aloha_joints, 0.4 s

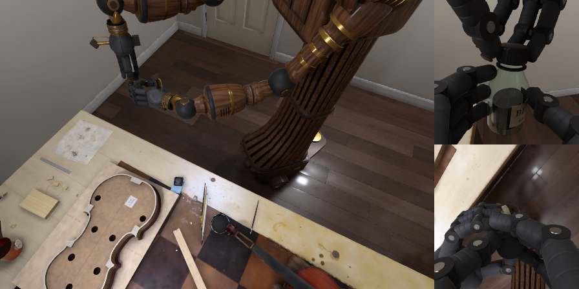R joints 60 -15 43 2 -96 104, 739 -27 257, 9 19 -98, 0 -98 -20, 15, tips 0 -14 143, 23 -7 140, 0 18 146, -23 17 146. L joints 23 -7 65 77 -47 -8, 728 -11 204, 64 -77 -10, -77 -61 -18, 34, tips 0 28 145, 23 -19 145, 0 -24 146, -23 -24 146. Torso joints 933. Camera 633 699 847, -15 -50 -85, -95 30 0
[0.405, -0.131, 1.133, 1.350, -0.823, -0.136, 0.27, 0.000, 0.028, 0.145, 0.023, -0.019, 0.145, 0.000, -0.024, 0.146, -0.023, -0.024, 0.146, 1.047, -0.264, 0.744, 0.041, -1.677, 1.807, 0.12, 0.000, -0.014, 0.143, 0.023, -0.007, 0.140, 0.000, 0.018, 0.146, -0.023, 0.017, 0.146, 0.933]

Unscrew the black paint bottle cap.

[0.404, -0.129, 1.133, 1.349, -0.825, -0.133, 0.16, 0.000, -0.003, 0.132, 0.023, -0.004, 0.140, 0.000, -0.008, 0.142, -0.023, -0.010, 0.141, 1.047, -0.269, 0.745, 0.039, -1.678, 1.622, 0.00, 0.000, 0.008, 0.132, 0.023, -0.007, 0.139, 0.000, 0.000, 0.138, -0.023, -0.004, 0.137, 0.933]
